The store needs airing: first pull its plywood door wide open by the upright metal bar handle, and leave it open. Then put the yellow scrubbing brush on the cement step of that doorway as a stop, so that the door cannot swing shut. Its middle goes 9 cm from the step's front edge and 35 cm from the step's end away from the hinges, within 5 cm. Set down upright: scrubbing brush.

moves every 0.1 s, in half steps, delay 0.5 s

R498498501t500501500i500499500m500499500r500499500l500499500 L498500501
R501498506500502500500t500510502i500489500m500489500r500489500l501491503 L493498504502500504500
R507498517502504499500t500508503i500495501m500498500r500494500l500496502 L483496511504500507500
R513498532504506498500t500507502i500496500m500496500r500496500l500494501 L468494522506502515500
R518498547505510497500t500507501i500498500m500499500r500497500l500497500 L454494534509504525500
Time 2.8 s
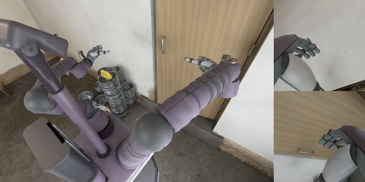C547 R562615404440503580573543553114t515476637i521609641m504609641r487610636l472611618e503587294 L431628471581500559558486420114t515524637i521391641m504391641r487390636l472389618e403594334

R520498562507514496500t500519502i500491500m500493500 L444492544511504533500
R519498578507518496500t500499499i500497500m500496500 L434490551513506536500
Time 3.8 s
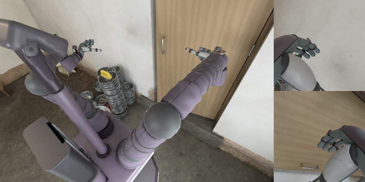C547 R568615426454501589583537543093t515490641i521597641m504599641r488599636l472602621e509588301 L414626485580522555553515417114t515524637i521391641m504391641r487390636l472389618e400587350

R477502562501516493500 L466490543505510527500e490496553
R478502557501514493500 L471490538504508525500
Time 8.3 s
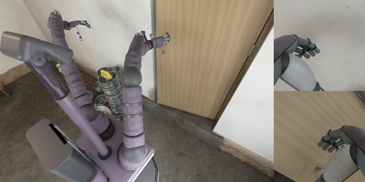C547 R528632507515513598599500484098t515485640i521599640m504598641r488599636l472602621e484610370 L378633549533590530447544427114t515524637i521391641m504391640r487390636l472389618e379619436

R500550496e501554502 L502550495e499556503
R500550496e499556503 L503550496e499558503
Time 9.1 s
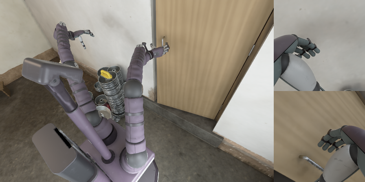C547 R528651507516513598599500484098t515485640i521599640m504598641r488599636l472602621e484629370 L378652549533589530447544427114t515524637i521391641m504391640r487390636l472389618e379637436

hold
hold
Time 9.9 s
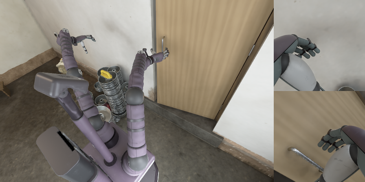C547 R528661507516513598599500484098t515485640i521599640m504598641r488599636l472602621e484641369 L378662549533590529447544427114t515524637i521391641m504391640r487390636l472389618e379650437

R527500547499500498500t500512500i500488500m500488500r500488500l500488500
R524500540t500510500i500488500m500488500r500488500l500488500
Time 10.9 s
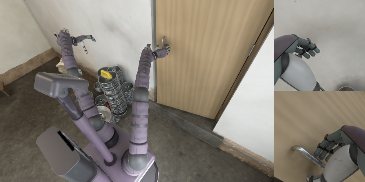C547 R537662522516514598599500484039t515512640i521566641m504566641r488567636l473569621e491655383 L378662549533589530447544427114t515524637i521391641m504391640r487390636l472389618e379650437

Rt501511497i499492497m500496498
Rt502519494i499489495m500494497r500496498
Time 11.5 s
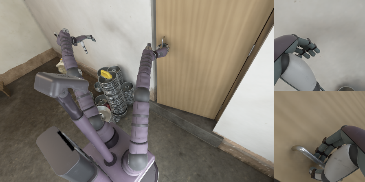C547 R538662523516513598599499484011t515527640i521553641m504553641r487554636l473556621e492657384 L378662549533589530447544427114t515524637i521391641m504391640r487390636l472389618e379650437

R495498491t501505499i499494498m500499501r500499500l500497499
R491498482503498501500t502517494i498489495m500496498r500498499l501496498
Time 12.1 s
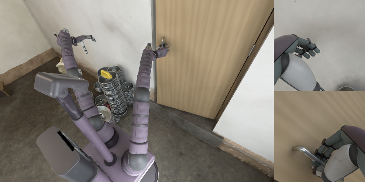C547 R538662523516513598599499484000t515536637i521546639m504545638r488551635l472549622e492657384 L378662549533589530447544427114t515524637i521391641m504391640r487390636l472389618e379650437

R471498400501482502500t503524491m501493498r501497499l500497499e477418406
R471498386501480502500t503524490i494487494m500492497
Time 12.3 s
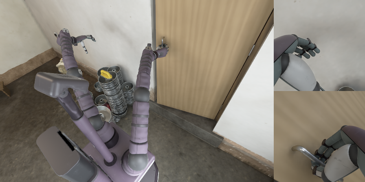C547 R537662522516513598599499484000t515536637i520545639m504544639r488551635l472549622e492656383 L378662549533590530447544427114t515524637i521391641m504391640r487390636l472389618e379650437

R473498374501478502500t503525490i493487494
R477500369499476503500i494485493m501492496r500497499l501496498
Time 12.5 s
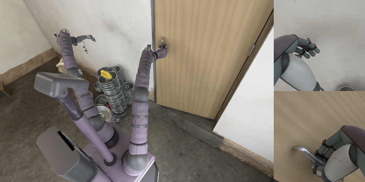C547 R536662519513513598599499487000t515537637i520545639m504543638r488550635l472549622e491651379 L378662549533590530447544427114t515524637i521391641m504391640r487390636l472389618e379650437

R483500366499476503500
R485500367499476503500t504525489i494485492
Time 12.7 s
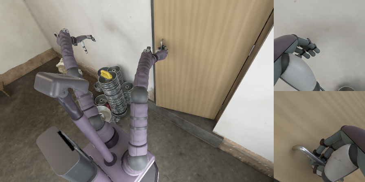C547 R534662513508513599600498492000t515538637i524542639m504542638r488550635l472549621e489644372 L378662549533590530447544427114t515524637i521391641m504391640r487390636l472389618e379650437

R492500366501476502500i497482490l501496499
R496502366501474502500i498481490m500492496
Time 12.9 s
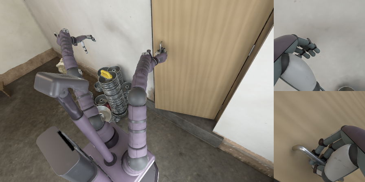C547 R531662504503513599600498498000t515539637i524542639m504541639r488550635l472550621e487637363 L378662549533590529447544427114t515524637i521391641m504391640r487390636l472389618e379650437

R501502366501474502500r501496498l501496499
R505500366501476502500
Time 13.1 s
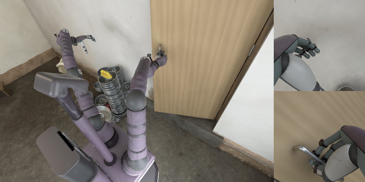C547 R528662492495513599600498505000t514539637i524541640m503541639r488550635l471550621e487631352 L378662549533589529447544427114t515524637i521391641m504391640r487390636l472389618e379650437

R510500367501478502500
R515500367501478502500r500497499
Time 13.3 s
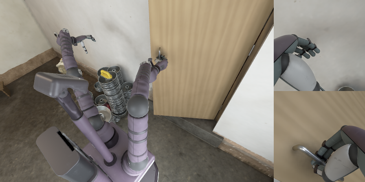C547 R526662481488513598599499512000t514539637i519544641m505541639r488550636l472550621e491626340 L378662549533590529447544427114t515524637i521391641m504391640r487390636l472389618e379650437

R519502367499478503500
R524502367499478503500
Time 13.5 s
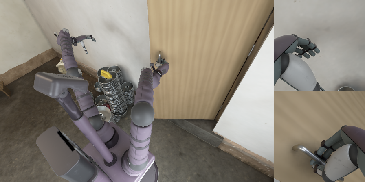C547 R525662469481513597598499520000t514539637i522542641m504541639r488550636l472550621e496624328 L378662549534590529447544427114t515524637i521391641m504391640r487390636l472389618e379650437

R529502369499480503500r500496498
R533502371501480502500
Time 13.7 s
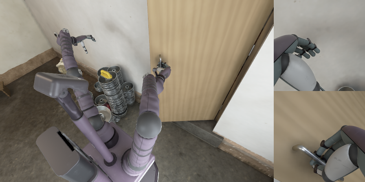C547 R525662457473513596596499527000t514539637i522542641m503540639r488550636l472550621e501624315 L378662549534590529447544427114t515524637i521391641m504391640r487390636l472389618e379650437

R538502373501480502500
R543502373501480502500 L501496497
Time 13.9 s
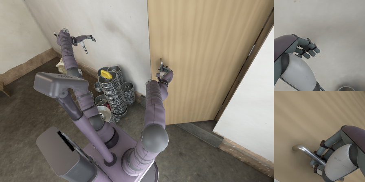C547 R526662446467513594594498533000t514540637i522542641m503540640r488550636l472550622e505626302 L378662549534590529447544427114t515524637i521391641m504391640r487390636l472389618e379650437

R548502374499480503500
R552502377499482503500e506594401
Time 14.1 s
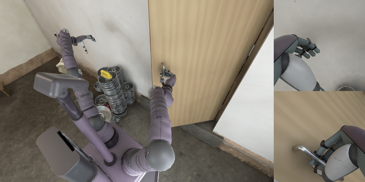C547 R528662434461513591592499539000t514540637i522542641m503540640r488550636l472551622e508630289 L378662549534590529447544427114t515524637i521391641m504391640r487390636l472389618e379650437

R556502379499482503500t504525490l500495498e501590418
R561502381499482503500
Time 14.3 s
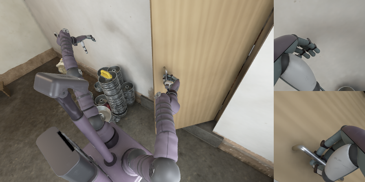C547 R531662423456513589590499545000t514540637i522542641m503540640r487550636l472551622e511636276 L378663549534590529447544427114t515524637i521391641m504391640r487390636l472389618e379650437

R565502384499480503500
R568502386499480503500t505525489l501495498
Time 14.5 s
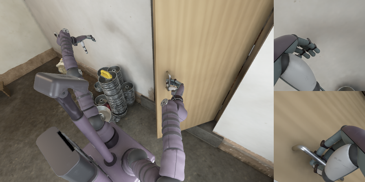C547 R534662412451513586587498550000t514540637i522542641m503540640r487550636l472551622e513645265 L378662549534590529447544427114t515524637i521391641m504391640r487390636l472389618e379650437

R569504392499480503500
R569504400499480503500
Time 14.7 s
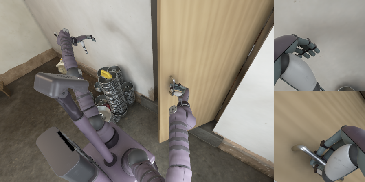C547 R539662401446513583584498555000t514540637i522542641m503540640r487550636l472551622e514654255 L378662549533590529447544427114t515524637i521391641m504391640r487390636l472389618e379650437

R567504409499482503500l501495498
R565502418499484503500
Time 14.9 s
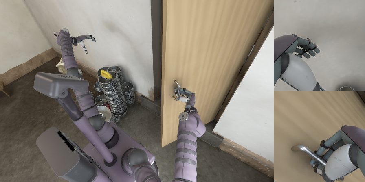C547 R544662391442513580581498559000t514541637i522542641m503540640r487550636l471552622e514661249 L378662549533589530447544427114t515524637i521391641m504391640r487390636l472389618e379650437

R561502427499484503500l501495498e536538503
R555502434499486503500l501496498
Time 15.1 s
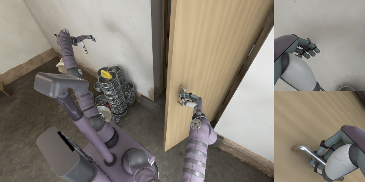C547 R550662381437513577577498564000t514541638i522543641m503541640r487550636l471552622e515668245 L378662549533590530447544427114t515524637i521391641m504391640r487390636l472389618e379650437

R550502441499486503500
R545502449499488503500l500496499
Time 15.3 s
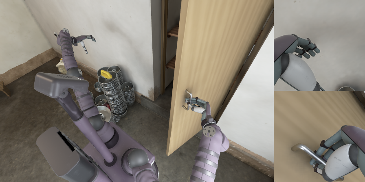C547 R556662372433513573573498568000t514541637i522543641m503541640r487550636l471552622e518673243 L378662549533589530447544427114t515524637i521391641m504391640r487390636l472389618e379650437

R540502456499490503500l500497499
R532502462499492503500
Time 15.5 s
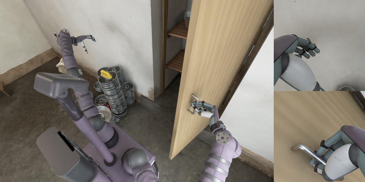C547 R562662365429513569570498572000t514542637i522543641m503541640r487550636l472552621e520677243 L378662549533589530447544427114t515524637i521391641m504391640r487390636l472389618e379650437

R527502470499494503500
R521502475499494503500
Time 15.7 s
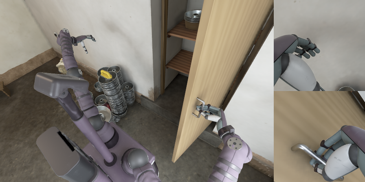C547 R567662359426513566566498575000t514542637i522543641m503541640r487550636l472553621e524681243 L378662549533589530447544427114t515524637i521391641m504391640r487390636l472389618e379650437

R513502482
hold
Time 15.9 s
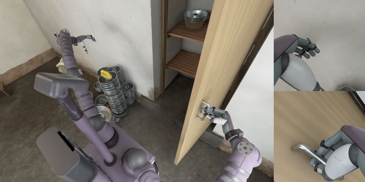C547 R571662355424513563563498577000t514542637i522543641m503541640r487550636l472553621e527682245 L378662549533589530447544427114t515524637i521391641m504391640r487390636l472389618e379650437

Rl500497499
hold
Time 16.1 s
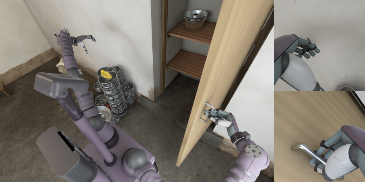C547 R574662351422513561561498579000t514542637i522543641m503541640r487550636l472553621e530684246 L378662549533589530447544427114t515524637i521391641m504391640r487390636l472389618e379650437

Ri495481489
hold
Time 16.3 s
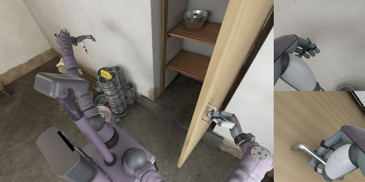C547 R576662349421513559560498580000t514543637i523543641m503541640r487550636l472554621e531684247 L378662549533589530447544427114t515524637i521391641m504391640r487390636l472389618e379650437

R499498498500500500500
hold
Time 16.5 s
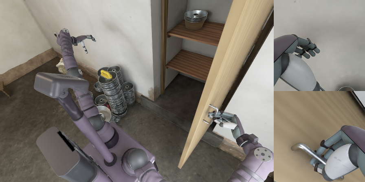C547 R577663349420513559559498581000t514543637i523543641m503541640r487550636l472554621e532685247 L378662549533589530447544427114t515524637i521391641m504391640r487390636l472389618e379650437

Rl501497499
hold
R499498498500500500500l500498500
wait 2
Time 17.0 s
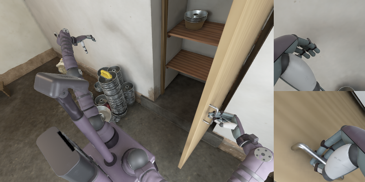C547 R577663349420513558559498581000t514543637i522544641m503541640r487550636l471554621e532685248 L378662549533589530447544427114t515524637i521391641m504391640r487390636l472389618e379650437

Rt504522488
Rt502515492i498487493m501495497r501498499
Rt500503497i500498499m500499499r500499500l500499500
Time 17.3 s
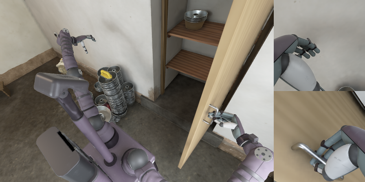C547 R577663349420514558558498581000t514543637i522543641m503541640r487550636l472553620e533685248 L378662549533590530447544427114t515524637i521391641m504391640r487390636l472389618e379650437

Rt498496500i500504502m499502501r500501500l500501500
Rt497494500i499507502m499505501r499504500l500503500
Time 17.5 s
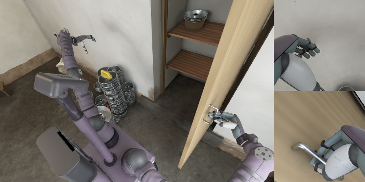C547 R577663349420514558558497581000t514543637i522543641m503541640r487549636l471553621e533685248 L378662549533589530447544427114t515524637i521391641m504391640r487390636l472389618e379650437

Rt498492501i501507501m499508501r500505499
Rt499478502i500518499m498519501r500518500l500517500
Rt499467503i500523500m498528502r499531500l500525500
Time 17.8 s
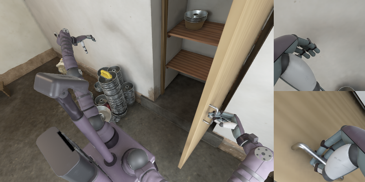C547 R577663349420514558558497581000t514543637i523543641m503541640r487549636l471553621e533685248 L378662549533589530447544427114t515524637i521391641m504391640r487390636l472389618e379650437

Rt501474502i498524499m501528502r500520500l501526499
Ri498515499m502515499r501507500l501511499
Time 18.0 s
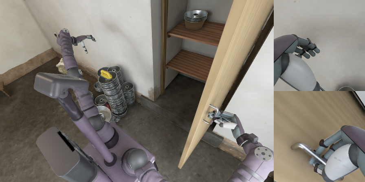C547 R577663349420514558558498581000t514542636i524544642m503541640r487550636l471554621e533685248 L378662549533590530447544427114t515524637i521391641m504391640r487390636l472389618e379650437

Ri498507499m503507499r501499500l501501500
Rt501499500
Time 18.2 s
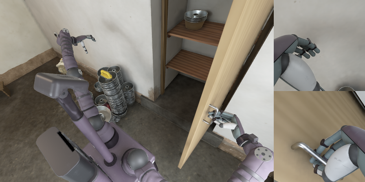C547 R577663349420514558558498581000t514539636i524549642m502545640r487553636l471556621e533685248 L378662549533589530447544427114t515524637i521391641m504391640r487390636l472389618e379650437

Ri499500500m501501500l500498500
R500500496l500499500
